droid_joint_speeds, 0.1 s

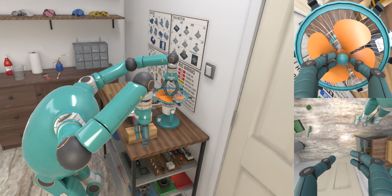R joints 141 103 -80 110 122 -115 -56, 361 -362 331, 1 0 -100, -17 99 0, 36, tips 0 -27 145, 12 26 147, -12 26 146. L joints 122 59 -75 63 -79 104 -164, 610 247 242, 0 1 -100, -96 29 0, 32, tips 0 25 145, 12 -25 146, -12 -24 147. Torso joints 413. Base. Camera 287 -989 821, 12 89 -44, 99 -12 3

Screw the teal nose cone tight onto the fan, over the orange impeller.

[0.00, 0.00, 0.00, 0.00, 0.00, 0.00, 0.00, 0.72, 0.000, 0.000, 0.000, 0.000, 0.000, 0.000, 0.000, 0.000, 0.000, 0.00, 0.00, 0.00, 0.00, 0.00, 0.00, 0.00, 0.68, 0.000, 0.000, 0.000, 0.000, 0.000, 0.000, 0.000, 0.000, 0.000, 0.000, 0.000, 0.000, 0.00]
